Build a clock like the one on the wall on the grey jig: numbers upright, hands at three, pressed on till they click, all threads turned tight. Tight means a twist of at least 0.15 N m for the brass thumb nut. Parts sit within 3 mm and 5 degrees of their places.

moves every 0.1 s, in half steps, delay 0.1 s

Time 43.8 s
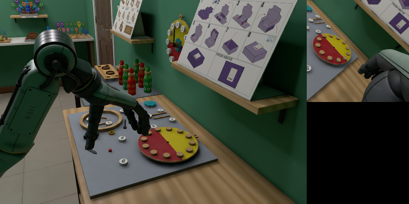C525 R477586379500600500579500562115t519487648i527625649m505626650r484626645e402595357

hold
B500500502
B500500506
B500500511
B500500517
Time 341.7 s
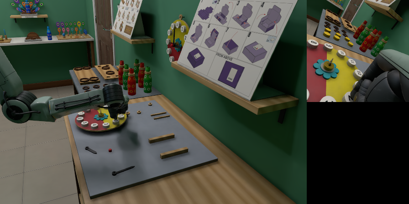C525 R459637495495596527508474596000t527553597i523558649m508552590r486548579e380600447

R498534499
R498540499
R499544502
R499534502i500499500
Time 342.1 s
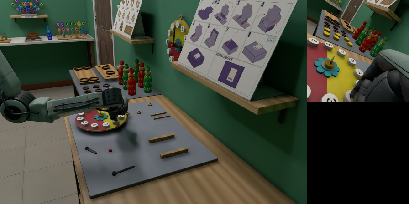C525 R459637495496596529508472596000t527553597i523558649m508552590r486548579e380600447

R499520502
R499502504
R499486504
R507478521i500499500
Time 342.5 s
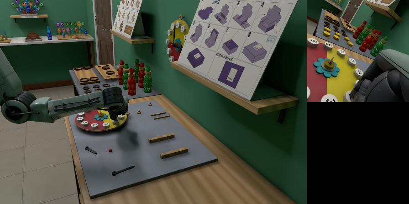C525 R459636495495596527509474596000t527553597i523557649m508552590r486548579e380601447

R514480541
R520494553i500501500
R520506553i500501500
R513516533
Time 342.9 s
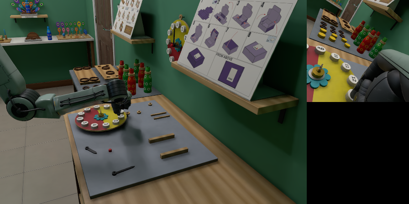C525 R463634504495596526508474596000t527553597i523557649m508552590r486548579e383599450

R504524511i500499500
R500530500i500500501
R498536496i500502501
R498542499i500501500
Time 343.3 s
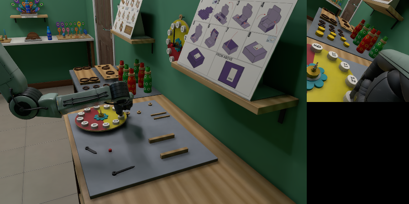C525 R464637507496596528508473596000t527553597i523558649m508552590r486548579e385598451

R499544502
R499534502i500499500
R497522500i499501500
R499504502i499501501
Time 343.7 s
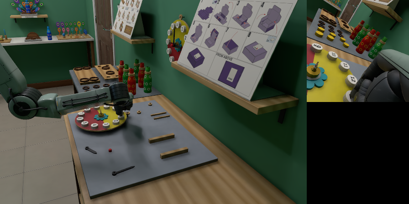C525 R464637507495596528508472596000t527553597i523558649m508552590r486548579e385598451

R498486503i499500500
R496480522
R491480544i500498499
R490494555
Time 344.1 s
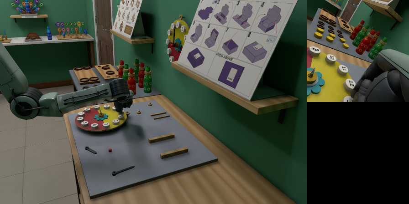C525 R463634512495596527508474596000t527553597i523558649m508552590r486548579e385599452

R490506555
R495516536i500501501
R499524512
R498530499i500501500
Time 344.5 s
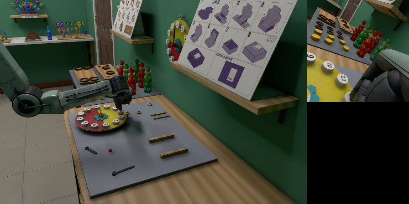C525 R462637520495596526508474596000t527553597i523558649m508552590r486548579e384598455

R500534497
R500542497i499502501
R500546497i499503501
R500536500i499502501
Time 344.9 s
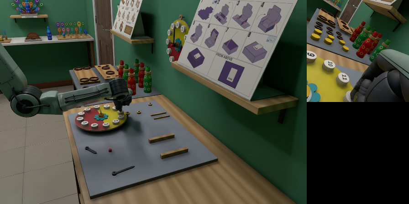C525 R462637520496596529508472596000t527553597i523558649m508552590r486548579e385598455

R500522500i500499500
R500504500i500498499
R498486503i500499500
R485478519
